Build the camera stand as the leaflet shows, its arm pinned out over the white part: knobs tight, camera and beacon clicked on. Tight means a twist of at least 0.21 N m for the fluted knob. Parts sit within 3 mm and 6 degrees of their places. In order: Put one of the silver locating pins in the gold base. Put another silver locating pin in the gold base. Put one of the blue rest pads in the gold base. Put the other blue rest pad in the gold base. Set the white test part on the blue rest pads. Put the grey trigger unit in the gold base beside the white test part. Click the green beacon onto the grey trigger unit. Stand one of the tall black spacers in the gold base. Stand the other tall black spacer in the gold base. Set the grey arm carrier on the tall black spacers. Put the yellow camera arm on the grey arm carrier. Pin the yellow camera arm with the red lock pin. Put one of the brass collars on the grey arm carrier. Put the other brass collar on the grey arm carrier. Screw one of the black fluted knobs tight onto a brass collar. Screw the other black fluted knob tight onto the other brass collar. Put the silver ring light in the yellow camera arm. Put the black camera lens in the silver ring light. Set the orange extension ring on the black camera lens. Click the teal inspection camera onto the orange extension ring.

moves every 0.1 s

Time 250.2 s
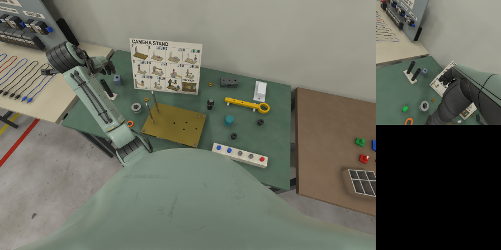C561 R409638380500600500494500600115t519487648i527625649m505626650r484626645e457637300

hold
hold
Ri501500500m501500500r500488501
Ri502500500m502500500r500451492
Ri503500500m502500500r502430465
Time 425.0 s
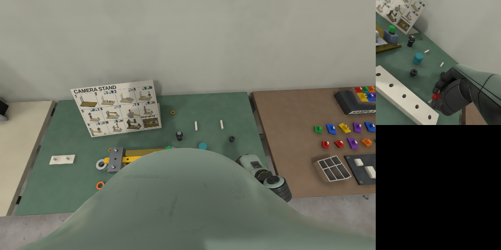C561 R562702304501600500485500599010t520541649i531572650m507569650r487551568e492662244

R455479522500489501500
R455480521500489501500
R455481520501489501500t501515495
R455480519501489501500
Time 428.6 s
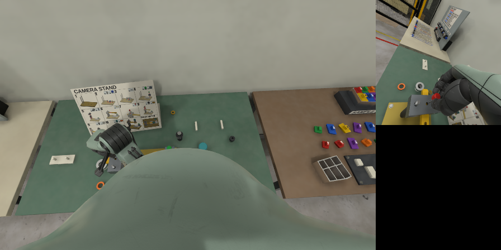C561 R419667311499600500411500545010t520541649i531571649m508569650r487551568e495662252

R501505500
R501506500501500501500
R501505500
R501505500
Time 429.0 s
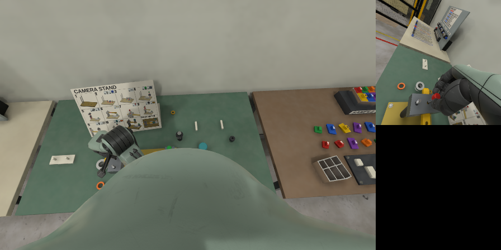C561 R420670311499600500411499545010t520541649i531571649m508569650r487551568e497662250

R501506500501500501500
R501506500
R501505499
R500505500
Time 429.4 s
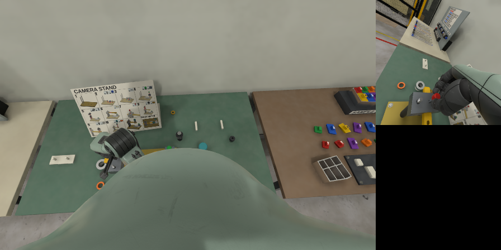C561 R420672311498600501411497545010t520541649i531571649m508569650r487551568e498663248

R500506500
R500506500
R500505500
R500505500
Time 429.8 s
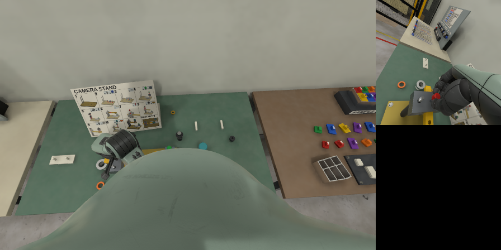C561 R420675311498600501411497545010t520541649i531571649m508569650r487551568e500663247

R500506500
R500506500
R500505500
R500505500
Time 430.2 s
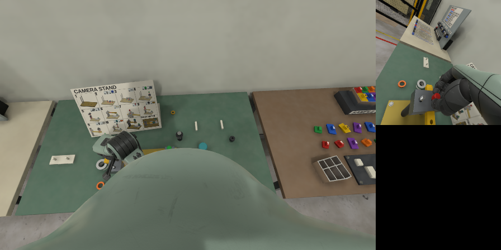C561 R420677311498600501411497545010t520541649i531571649m508569650r487551568e500663246

R500505500
R500505500
R500505500
R500506500
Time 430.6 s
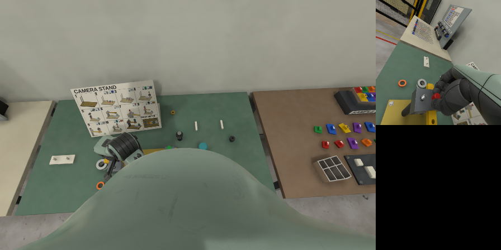C561 R420680312498600501411497545010t520541649i531571649m508569650r487551568e501662245

hold
hold
Rt499510497
R500501500
Rt499509498i500496499m500496499
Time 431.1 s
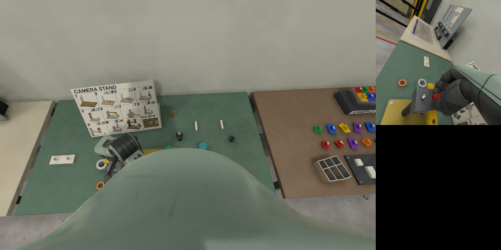C561 R420680312498600501411497545010t520541649i531571649m508569650r487551568e502662244

Rt500504499i500498499m500498499
R500500500t501500500i499500500m500500499
Rt500499500i499501500m500501500
R500499500m500501500
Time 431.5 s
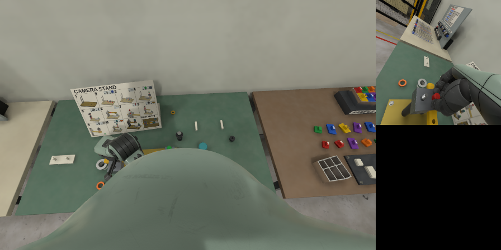C561 R420680311498600501411497545013t520539649i530573650m508570650r487551568e502662244

R500492500t500499500i500501500m500501500
R500483500t500498500i500502500m500503500
R500479500t500494500i500507500m500508500r500499502
R500481500t500492500i500509500m500511500r500499506
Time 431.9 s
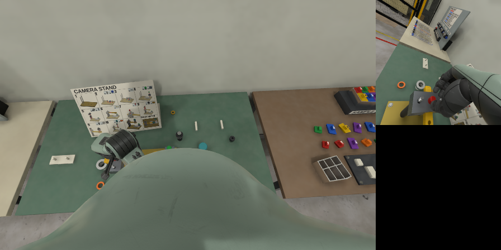C561 R420673311498600502411497545023t520535649i530578650m508576650r487551569e499663247

R500488500m500508500r500499506
Ri500502500r500499507
Rr500499506
Rr500499505
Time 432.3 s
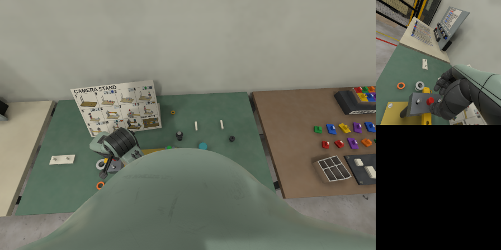C561 R420671311498600501411497545032t520530649i530582650m508582650r487549578e498662248

hold
Rt500497500i500504501m500497498
Rt500486502i498517503m499484487
Rt500471501i496528502m499475468
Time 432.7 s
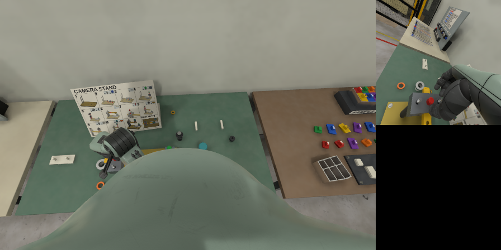C561 R420671311498600501411497545041t519521650i529594652m507570641r487549579e498662248

Rt500467499i492533498m500478454
Rt500471497i493526496m501489458
Ri494514496m501497475
Rm500499490
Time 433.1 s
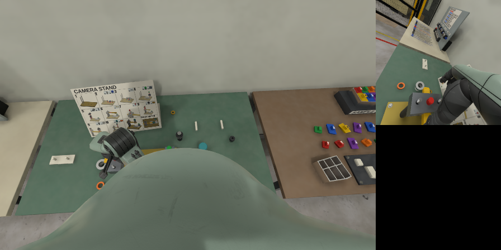C561 R420671311498600501411497545081t519488648i521623649m508553592r487549579e498662248

Rm500499497
hold
Rm500500499
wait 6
R497498503500503500500t500506501i499500500
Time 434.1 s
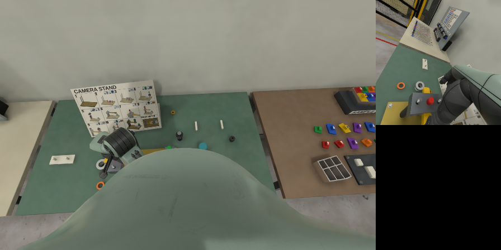C561 R420671312498600501411497546080t519487647i520620650m508553590r487549579e498662248

R493498506500507500500t500510501i499497500
R489502510500512500500t500512501i500494500
R486507513500515500500t500511500i500491499
R484510514500516500500t500510500i500490499
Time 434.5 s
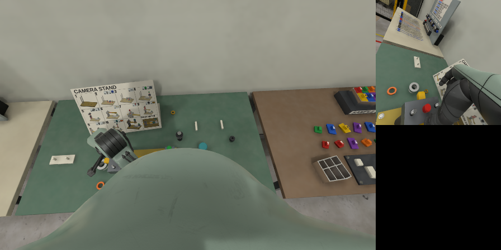C561 R415673316498600501421498562060t520502649i520610650m508553590r487549580e495662251

R484512514500517500500t500510500i500490500
R485514514500518500500t500509497i500490496
R485515515501518500500t500510491i500490490
R484517515501517500500t502511494i501491485
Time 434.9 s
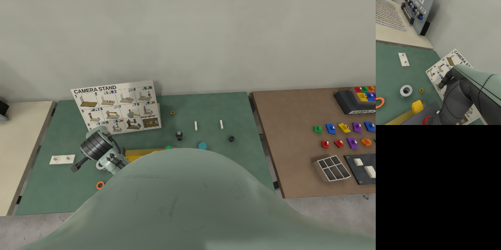C561 R408677323501600500441501581055t514500645i520595642m508553590r487549580e489662255

R480523518501517501500t504504502i502492485
R476529522503518502500t507505505i502492491
R474536522504518502500t512513505i499501505m500500499
R477542519504518503500t518524507i498502508m500500497r500500498
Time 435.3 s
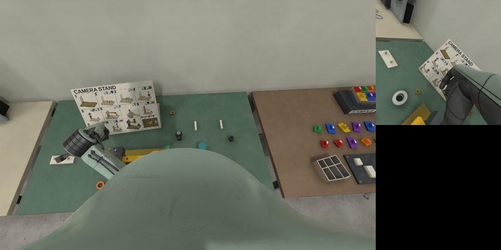C561 R401681329505600495463507593074t490479638i521590636m508553589r487549579e479660261

R481546517506519505500t526530510i499502505m500500496r500500496
R487551514508520505500t525532510i500498501m500500496
R491541510508519504500t513523504i500497500m500500496r500500497
R492547510509519504500t520527506i500497499m501500496r500500497
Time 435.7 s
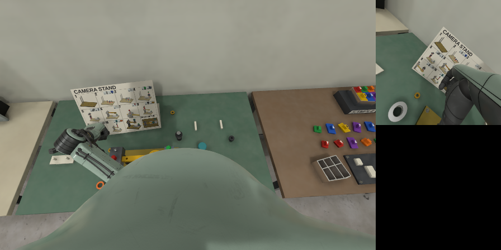C561 R394690334504600491488509599067t490485640i521589639m508553584r487549575e469657267

R490554511511520504500t526529508i500497499m501500496r500500497
R489561511512521503500t532531511m500500497r500501497
R495503504500498499500t537532516i500499501
Rt550529523i499506506m500500502r500500502
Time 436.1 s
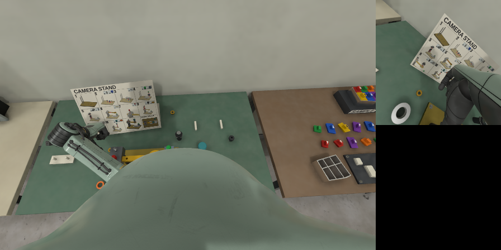C561 R393692335508598481497519598047t502504647i521587639m508553580r487550572e463653271

Rt531514508i498514510m500500507r500499506
Rt510496500i499515509m500500508r500499507
R504498496506501504500t506495500i500512505m500500506
Rt503497500i500507502m500500503
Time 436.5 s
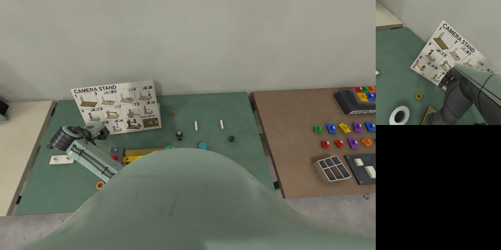C561 R393692335505599488495512599055t519505649i519605650m508553589r487548579e466655269

Rt502499500r500500501
Rt500498499i500499500
R498498501501502500500t500502500i500494500
R500492498502504501500t499506500i500491494
